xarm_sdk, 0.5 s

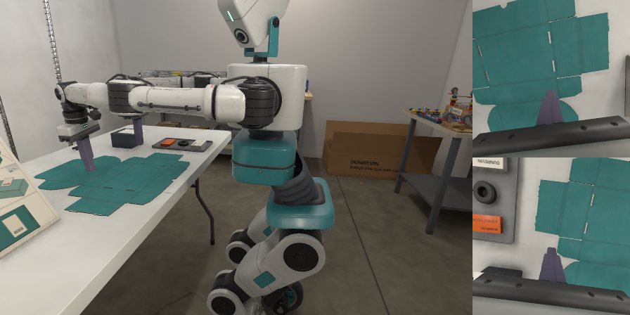R 637 -221 808, 0 0 -100, 0 100 0, 0. L 635 101 808, 0 -10 -99, 0 99 -10, 0. Base. Camera -34 842 1157, 19 -92 -33, -98 -21 2
right.set_servo_cartesian([636.8, -220.7, 807.5, -179.9, 0.0, 179.9])
right.set_gripper_position(0)
left.set_servo_cartesian([634.7, 101.0, 808.3, -174.1, -0.1, 179.7])
left.set_gripper_position(0)
base.move(0.0, 0.0, 0.0)

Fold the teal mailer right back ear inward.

right.set_servo_cartesian([628.0, -221.4, 772.6, -179.8, 0.1, 179.8])
left.set_servo_cartesian([627.6, 102.2, 771.7, -174.0, 3.3, 180.3])
